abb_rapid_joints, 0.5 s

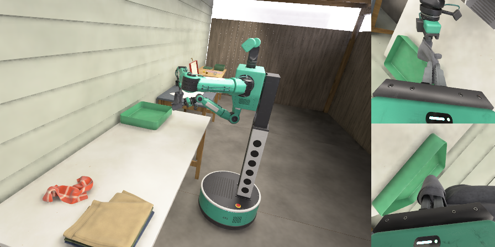R joints 3 -9 -20 113 -4 -54 40, 608 -16 194, 84 31 -43, 3 78 63, 4. L joints 94 40 -91 109 96 -67 99, 570 79 352, 11 -39 -92, -49 78 -39, 6. Torso joints 758. Base. Camera 76 1769 845, 22 -89 -40, -95 -28 10
T_ROB_R: MoveAbsJ [2.9,-9.5,-19.8,112.9,-4.4,-54.3,39.6], vmax, fine, tool0;
T_ROB_R: g_MoveTo 3.8;
T_ROB_L: MoveAbsJ [94.4,40.4,-91.5,108.6,96.2,-66.7,98.6], vmax, fine, tool0;
T_ROB_L: g_MoveTo 6.1;
Set_torso [758.2];
Set_base [0.0,0.0,0.0];

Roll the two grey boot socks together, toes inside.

T_ROB_R: MoveAbsJ [3.3,-8.5,-20.1,112.8,-3.4,-54.3,52.4], vmax, fine, tool0;
T_ROB_R: g_MoveTo 3.7;
T_ROB_L: MoveAbsJ [92.0,43.3,-91.5,111.1,94.5,-62.5,99.0], vmax, fine, tool0;
T_ROB_L: g_MoveTo 5.1;
